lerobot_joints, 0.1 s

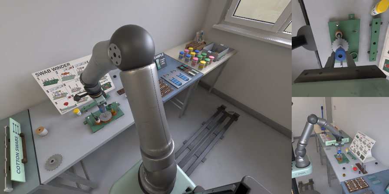R joints 18 21 26 114 -13 47 -75, 490 29 116, 0 0 -100, 100 0 0, 33. Torso joints 444. Base. Camera -6 99 675, 53 -43 -73, -64 -77 0
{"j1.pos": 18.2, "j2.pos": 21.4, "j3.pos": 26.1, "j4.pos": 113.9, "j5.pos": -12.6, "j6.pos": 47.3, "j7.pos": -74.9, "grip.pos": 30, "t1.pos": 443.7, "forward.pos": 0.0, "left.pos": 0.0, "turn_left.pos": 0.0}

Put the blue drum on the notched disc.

{"j1.pos": 17.0, "j2.pos": 24.4, "j3.pos": 24.8, "j4.pos": 115.4, "j5.pos": -14.7, "j6.pos": 42.9, "j7.pos": -73.1, "grip.pos": 24, "t1.pos": 443.7, "forward.pos": 0.0, "left.pos": 0.0, "turn_left.pos": 0.0}
